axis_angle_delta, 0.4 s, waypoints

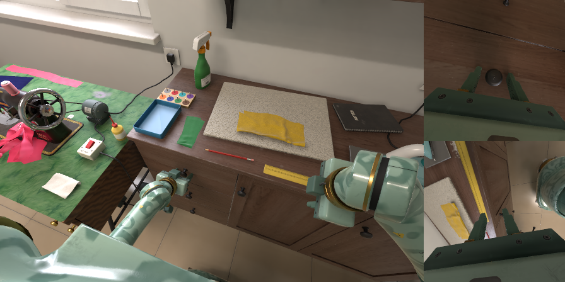R 386 -138 928, 33 1 -94, -94 -2 -33, 35. L 453 263 658, 77 0 -64, 0 100 1, 56. Base. Head 20 52. Camera 142 26 1352, 58 21 -79, 34 -94 0

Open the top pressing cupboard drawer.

right position: 0.0 0.0 0.0
left position: 0.0 0.0 -0.1; rotation: -0.34 -0.71 0.61 0.8; gripper: 1.6
base: 0.0 0.0 0.0
head: -0.1 0.0
